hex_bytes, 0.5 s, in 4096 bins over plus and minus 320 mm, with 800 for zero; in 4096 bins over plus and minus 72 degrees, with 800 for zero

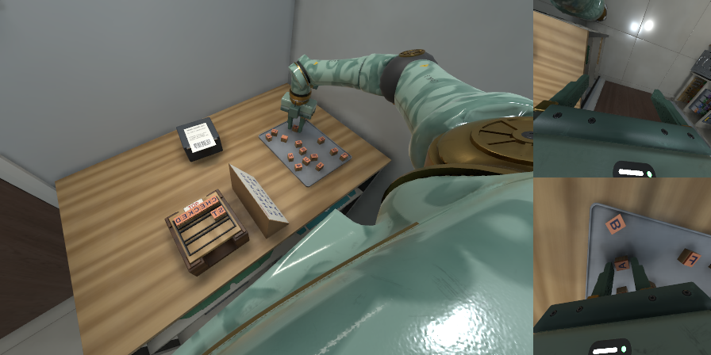R 108 535 591, 0 100 0, 89 0 -46, 31. L -520 212 -171, 0 100 0, -76 0 -65, 110. Base. Head -40 56. Camera 560, 0 83 56, 100 0 0

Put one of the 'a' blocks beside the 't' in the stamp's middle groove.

7F6804795800800800FFF800800800800800800000800800800800800
